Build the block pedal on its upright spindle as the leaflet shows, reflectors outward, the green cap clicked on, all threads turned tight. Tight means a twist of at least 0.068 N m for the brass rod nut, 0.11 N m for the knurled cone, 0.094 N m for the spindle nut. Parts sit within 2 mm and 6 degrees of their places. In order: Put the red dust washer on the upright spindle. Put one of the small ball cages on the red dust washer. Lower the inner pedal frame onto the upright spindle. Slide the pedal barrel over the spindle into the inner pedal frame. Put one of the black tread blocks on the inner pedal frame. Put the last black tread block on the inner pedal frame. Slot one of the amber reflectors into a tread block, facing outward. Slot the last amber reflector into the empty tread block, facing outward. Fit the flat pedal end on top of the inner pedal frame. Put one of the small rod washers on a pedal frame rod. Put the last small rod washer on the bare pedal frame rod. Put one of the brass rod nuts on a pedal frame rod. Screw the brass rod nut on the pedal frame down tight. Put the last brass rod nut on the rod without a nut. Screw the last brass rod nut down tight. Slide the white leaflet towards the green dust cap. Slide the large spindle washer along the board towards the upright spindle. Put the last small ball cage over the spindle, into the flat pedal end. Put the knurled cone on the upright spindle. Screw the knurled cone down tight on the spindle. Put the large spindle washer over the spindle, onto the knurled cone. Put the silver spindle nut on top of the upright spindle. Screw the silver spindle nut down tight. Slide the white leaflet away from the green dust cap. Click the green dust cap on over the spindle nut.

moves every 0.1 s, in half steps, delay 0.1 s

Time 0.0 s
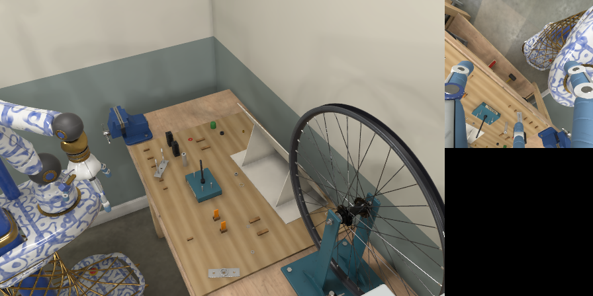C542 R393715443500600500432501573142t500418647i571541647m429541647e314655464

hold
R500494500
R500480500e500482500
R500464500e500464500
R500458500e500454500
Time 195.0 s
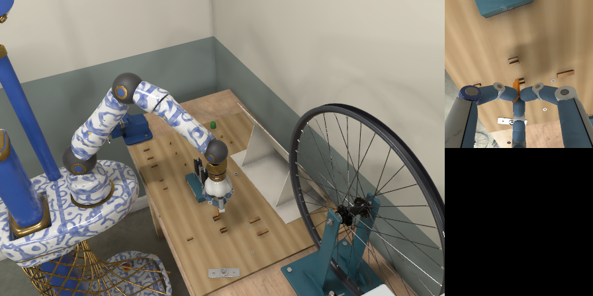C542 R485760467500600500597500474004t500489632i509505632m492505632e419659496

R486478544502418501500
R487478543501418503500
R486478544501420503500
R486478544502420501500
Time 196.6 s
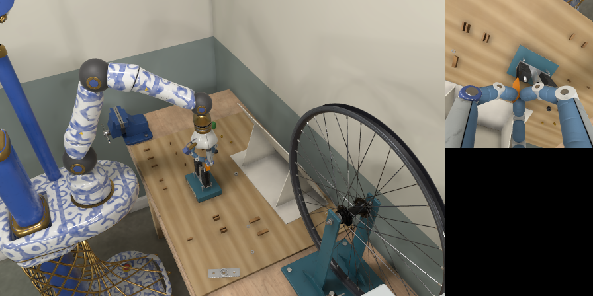C542 R473742504500600500458500591004t500489633i509505632m492505633e399646495

hold
hold
R498502499500500500500
R497504496500496500500
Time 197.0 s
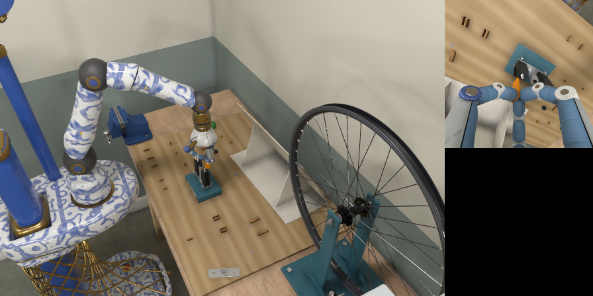C542 R473741505500600500455500589004t500489633i509505632m492505633e399646495

R497508496501492503500
R497510496501490503500
R497510494501488503500
R497508494502488501500
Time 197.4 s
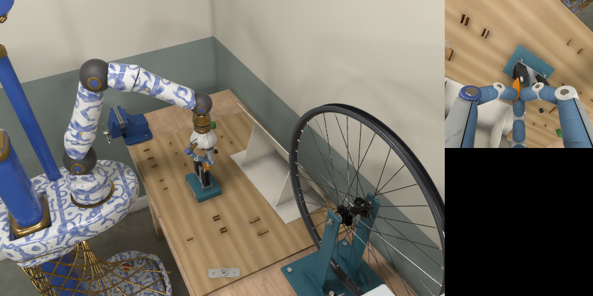C542 R472743504498600501449499586004t500489633i509505632m492505633e400646494

R497508494502490501500
R496510495501492503500
R497510496501494503500
R499506497
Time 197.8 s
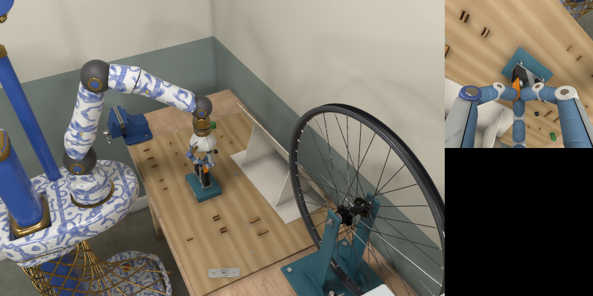C542 R471745503497600501444497583004t500489633i509505632m492505633e400647494

R498504499
R500506500
R500506500
R500504500
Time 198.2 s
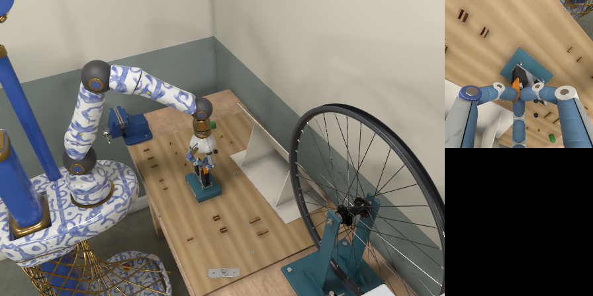C542 R471746503497600502443497582004t500489633i509505632m492505633e401647494

R500504500
R500504500
R500506500
R500506500
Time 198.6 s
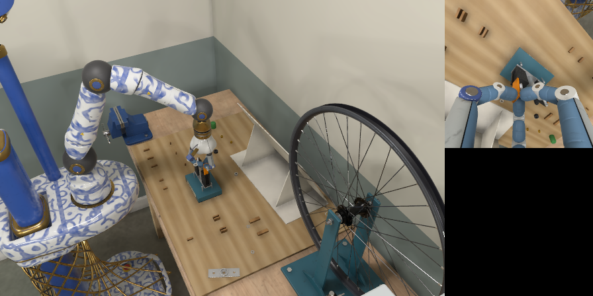C542 R471747503497600502443497582004t500489633i509505632m492505633e401647494

R500508500
R500510500
R500512500
R500512500
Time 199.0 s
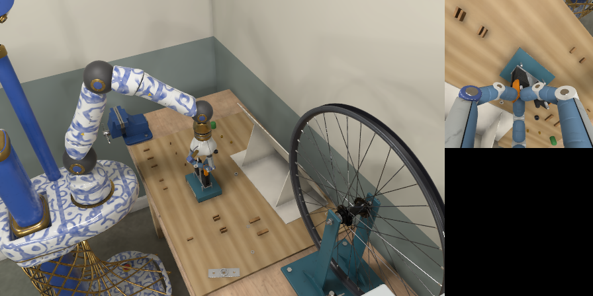C542 R471749503497600502443497582004t500489633i509505632m492505633e402648494

R502510501e504502509
R502510501
R499512502
R500512500
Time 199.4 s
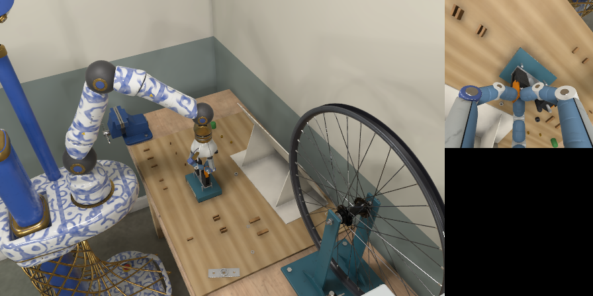C542 R471752503497600502443497582004t500489633i509505632m492505633e404648495

R500510500
R502508501
R500504500
R500498500
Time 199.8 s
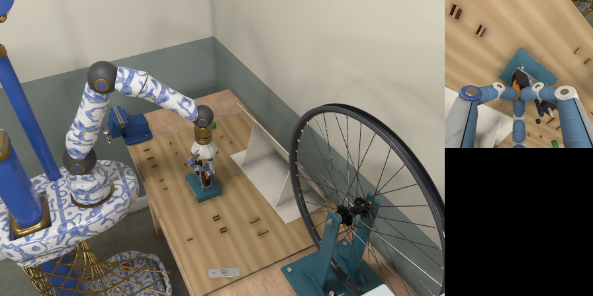C542 R472753503497600502443497582004t500489633i509505632m493504632e404649495

hold
hold
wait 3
Rt500503498i498498498m500498499
Rt500501500i500499500m500499500
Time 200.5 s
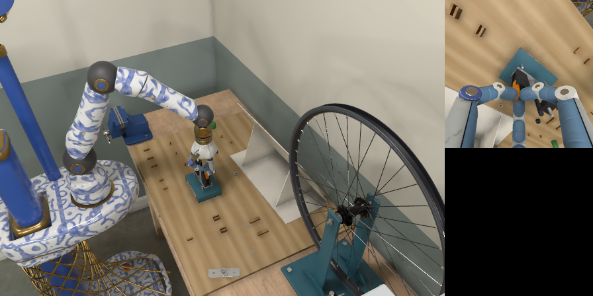C542 R472753503497600502443497582004t500489633i509505632m492504632e404649495

Rt500499500i501500500m499500500
Rt500498500i502501500m498501500
Rt500497500i502501500
Rt500497500i503501500m497502500
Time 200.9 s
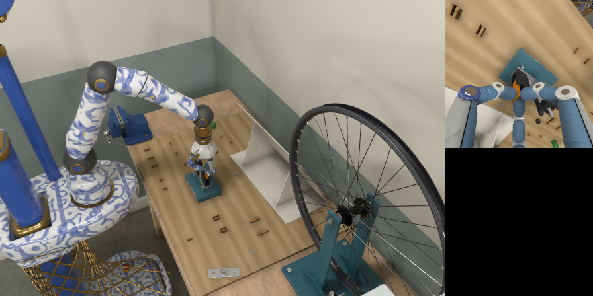C542 R472753503497600502443497582007t500487633i510506633m491505632e404649495

Rt500493500i506503500m492504500
Rt500488500i510506500m488507500
Rt500490500i510506500m489506500
hold
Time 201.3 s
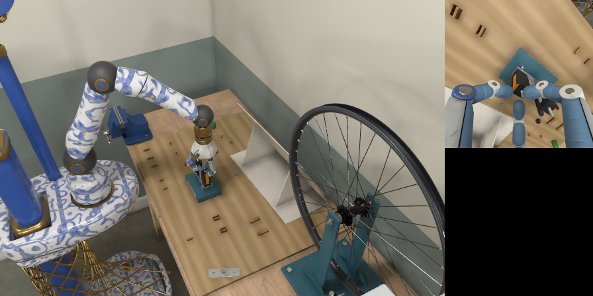C542 R472753503497600502443497582021t500480633i515509633m485509632e404649495

hold
hold
hold
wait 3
R500492500
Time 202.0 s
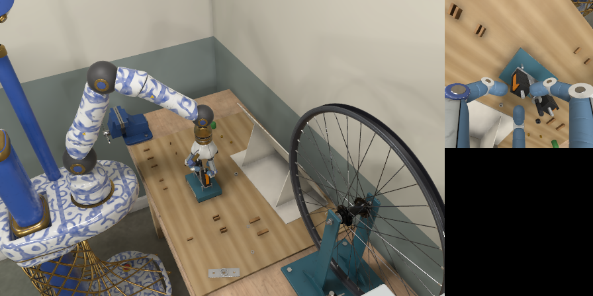C542 R472753503497600502443497582036t500474633i522513633m478513632e404649495

R499472497500502500500
R503462481498506499500
R509476448498512499500
R518498419500516500500
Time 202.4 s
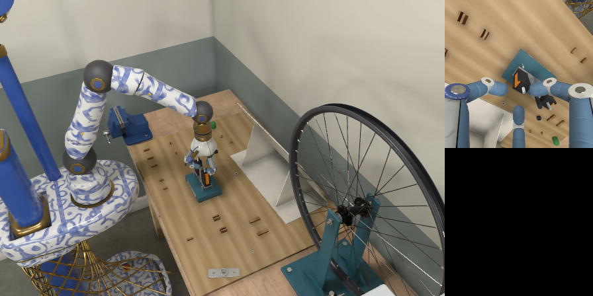C542 R472748500498600501446498584036t500474633i523513633m478513632e402647494

R520522402500518500500
R520536398498518499500
R520542398498520499500
R519542399498520499500
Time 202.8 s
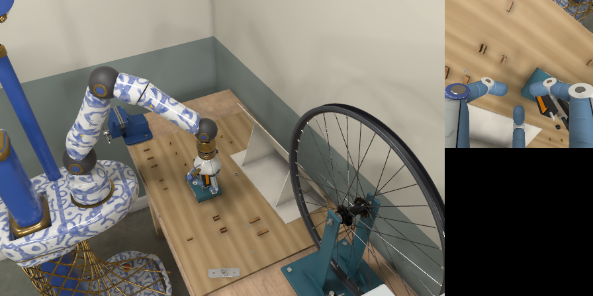C542 R477754477497600501459498591036t500474633i523513633m478513632e409651488

R517544398498520499500
R520542398497520496500
R520542398497518496500
R519542399498518499500
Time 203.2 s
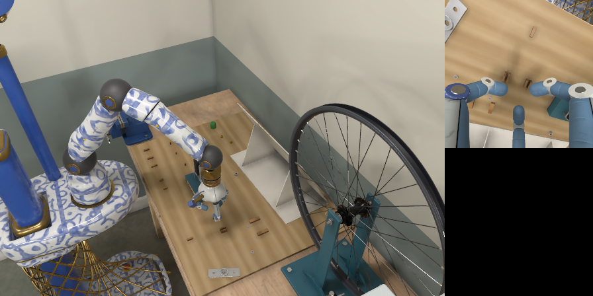C542 R480762459498600501471498596036t500474633i523513633m478513632e415656482

R519542399498520499500
R521542400497520496500
R519542399497520496500
R519540404499518497500e535554455
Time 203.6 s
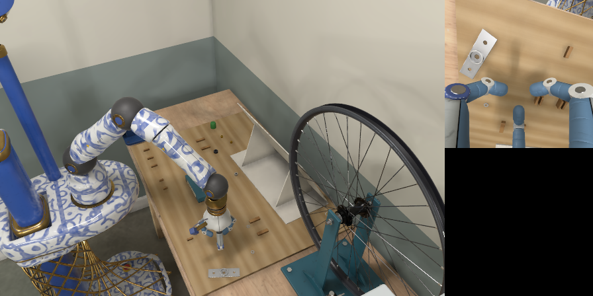C542 R485771437499600501485499599036t500474633i523513633m478513632e424665471

R518536414499516497500
R514530430496512498500
R509520448496508498500
R508512468
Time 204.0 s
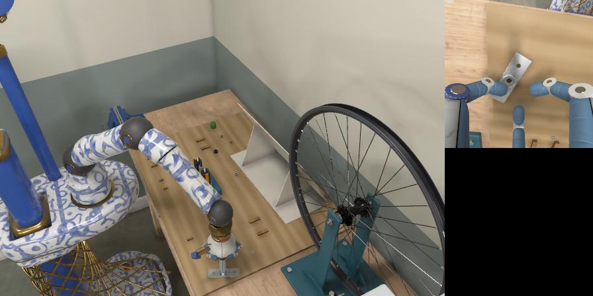C542 R488778420499600500495500600036t500474633i523513633m478513632e430676462

R503506486
hold
hold
hold
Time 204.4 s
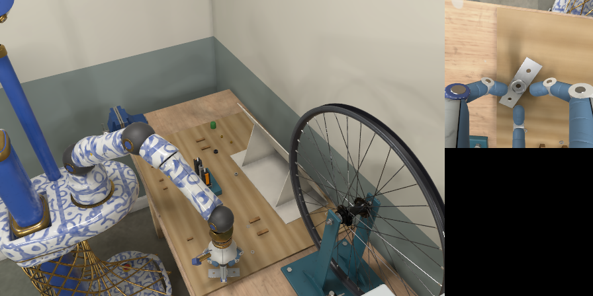C542 R489779417500600500496500600036t500474633i523513633m478513632e431679460

R500500500
R501506498
R501510498
R501512498
R500510500
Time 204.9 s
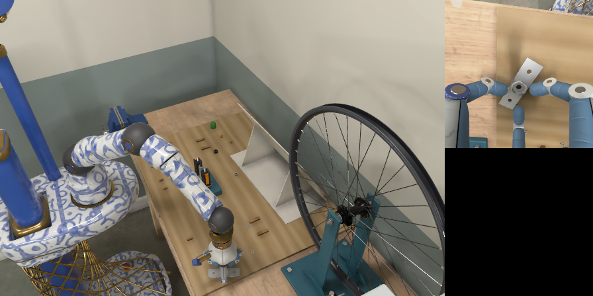C542 R489781417500600500496500600036t500474633i523513633m478513632e431679460

R500510500
R500512500
R498512499
R498512499
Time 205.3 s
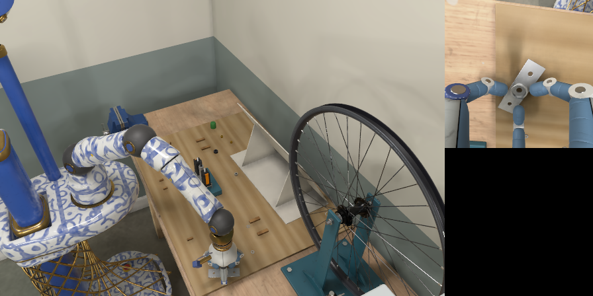C542 R489783417500600500496500600036t500474633i523513633m478513632e432681459

R500510500
R500510500
R500510500
R500500500
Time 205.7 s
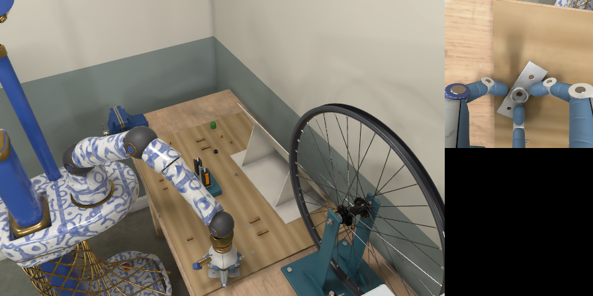C542 R489785417500600500496500600035t500474633i522513632m478512632e432682459

Rm499501501
R500498500
hold
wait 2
Rt500503499i498499500m502499500
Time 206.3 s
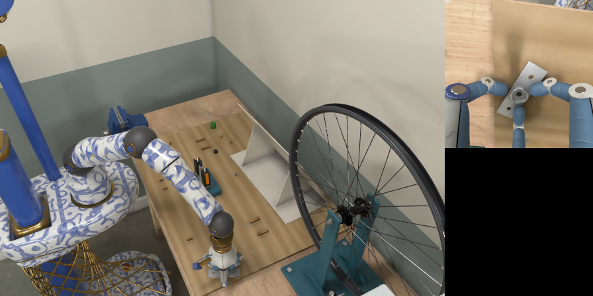C542 R489785417500600500496500600036t500474633i523513632m477513632e432681459

Rt500506499i496498500m504498500
Rt500505500i496498500
Rt500504500i496498500m504498500
Rt500503500i496498500m504498500
Rt500503500i496498500m504498500
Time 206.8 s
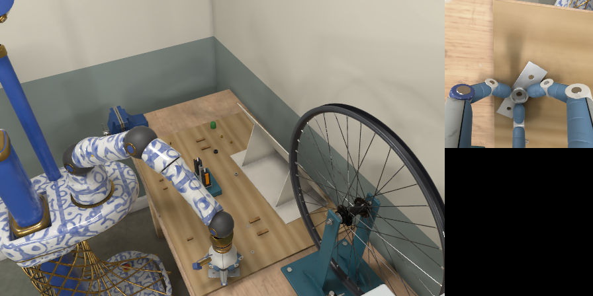C542 R489785417500600500496500600026t500480633i518511633m482511632e432681459

Rt500503500i498499500m504497500
Rt500500499i498499499m502499499
R500502500t500502498i495497497m504497497
hold
hold
R500502500m503498498
Rm503499498
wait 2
R500480500500504500500t500501499
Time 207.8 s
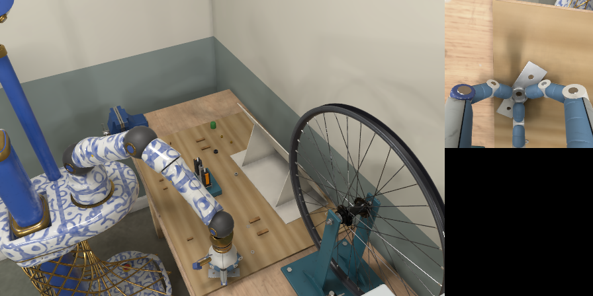C542 R489785417500600500496500600022t500481632i516509632m484509632e432681459

R499456502500510500500
R497428514500518500500t500502499m504498498
R494414533500528500500
R490424562502534501500t500503498i495497497m505497497
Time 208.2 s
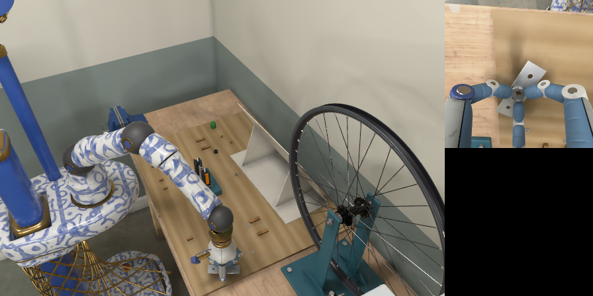C542 R488774419500600499506501600021t500481632i516509632m484509632e429674463

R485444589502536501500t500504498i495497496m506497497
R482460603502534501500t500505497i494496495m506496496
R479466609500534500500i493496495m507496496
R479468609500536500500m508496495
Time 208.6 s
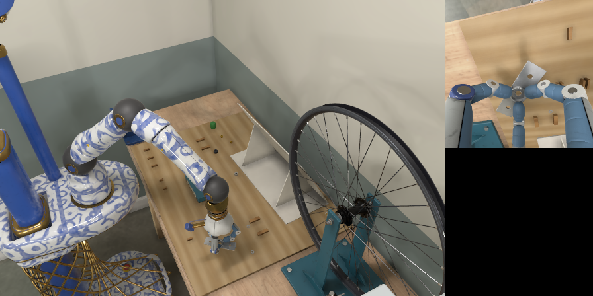C542 R485763437501600500530500595021t500481632i516509632m484509632e422662476

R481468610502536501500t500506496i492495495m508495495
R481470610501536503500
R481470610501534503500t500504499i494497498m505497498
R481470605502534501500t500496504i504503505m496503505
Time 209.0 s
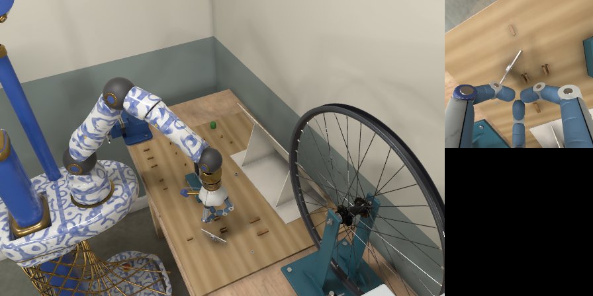C542 R481757460501600499554500584006t500486628i508504627m491505627e413654489

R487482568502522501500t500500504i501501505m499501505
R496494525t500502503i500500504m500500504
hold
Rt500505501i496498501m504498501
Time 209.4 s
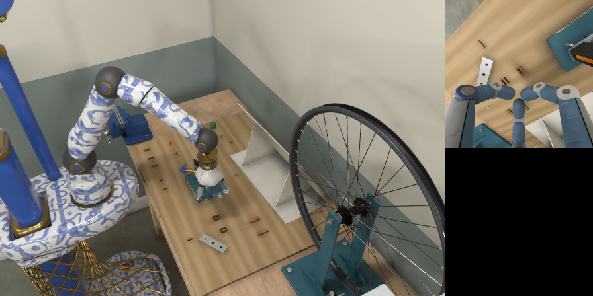C542 R478754471500600499564500576008t500486632i510505632m490506632e410652492

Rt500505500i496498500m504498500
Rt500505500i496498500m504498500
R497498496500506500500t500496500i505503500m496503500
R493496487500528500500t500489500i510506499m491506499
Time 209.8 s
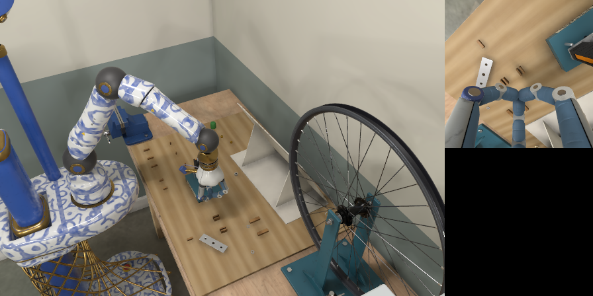C542 R479754471500600500565500576000t500492633i507504634m493504633e410652492

R485502476500550500500t500485500i514508499m486508499
R480520465500566500500t500483501i516509500m484509500
R477536458500574500500
R474544455500578500500t500493500
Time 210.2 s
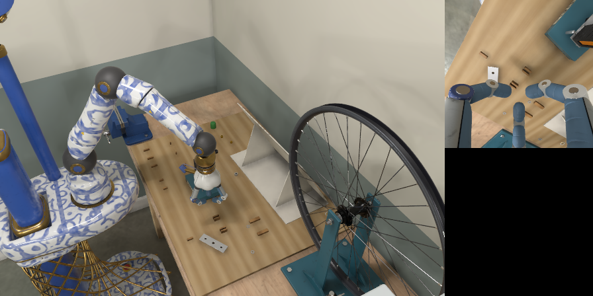C542 R475756466500600500588500547034t500474634i521512633m479512632e411652492

R474544455498578499500
R476546456498578499500t500499499
R477548461500578500500t500500499
R481552467500576500500
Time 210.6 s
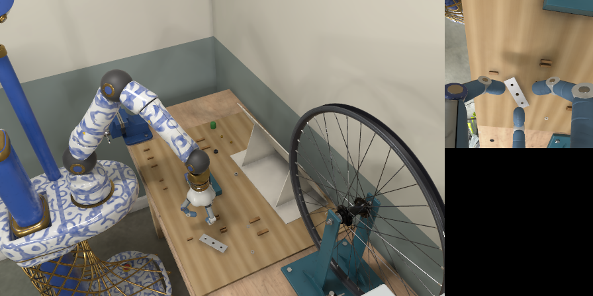C542 R470766456500600500600500491044t500470633i526515633m474515633e416656491

R486552475498568499500
R491546486498550499500
R496532495500530500500
R498516499500514500500
